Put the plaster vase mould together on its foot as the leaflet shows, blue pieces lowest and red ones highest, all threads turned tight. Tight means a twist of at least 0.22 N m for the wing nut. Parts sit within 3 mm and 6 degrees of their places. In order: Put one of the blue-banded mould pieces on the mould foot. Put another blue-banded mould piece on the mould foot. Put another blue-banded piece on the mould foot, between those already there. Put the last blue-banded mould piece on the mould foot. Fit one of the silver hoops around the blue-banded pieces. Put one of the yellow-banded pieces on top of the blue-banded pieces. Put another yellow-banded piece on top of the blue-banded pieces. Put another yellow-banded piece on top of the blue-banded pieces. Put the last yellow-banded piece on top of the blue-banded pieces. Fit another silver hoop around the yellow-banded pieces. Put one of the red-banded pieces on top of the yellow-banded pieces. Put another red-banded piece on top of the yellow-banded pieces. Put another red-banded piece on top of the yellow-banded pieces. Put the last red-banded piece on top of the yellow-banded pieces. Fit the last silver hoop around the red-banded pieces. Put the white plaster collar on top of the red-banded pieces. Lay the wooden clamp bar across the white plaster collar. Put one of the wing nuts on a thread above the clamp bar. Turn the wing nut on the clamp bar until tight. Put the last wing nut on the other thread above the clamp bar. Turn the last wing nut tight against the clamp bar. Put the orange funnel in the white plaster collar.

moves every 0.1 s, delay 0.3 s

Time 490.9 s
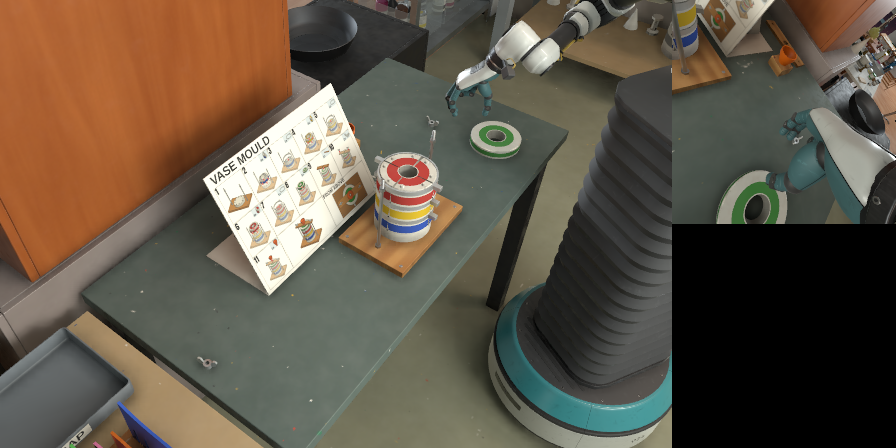C546 R594761599511599495406512532061t515509625i523585625m506584625r490540566l479539560e677705642

R513509514501513499500
R504503504
R500500499500501500500
R499499498
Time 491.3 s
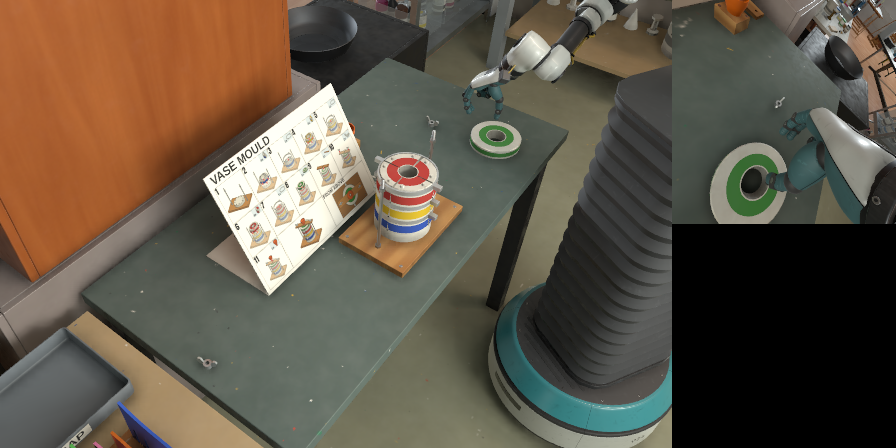C546 R604768609510599492420513558061t515509625i523585625m506584625r490540566l479539560e682700645

hold
hold
R500512497500500499500
R500525496
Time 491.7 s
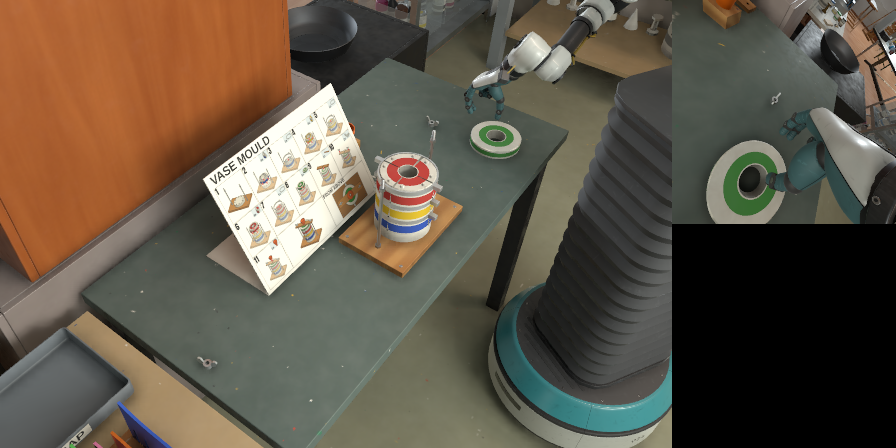C546 R604769609510599491421513560061t515509625i523585625m506584625r490540566l479539560e683700646

R500532496
R500530497
R500524498501500500500
R500518499
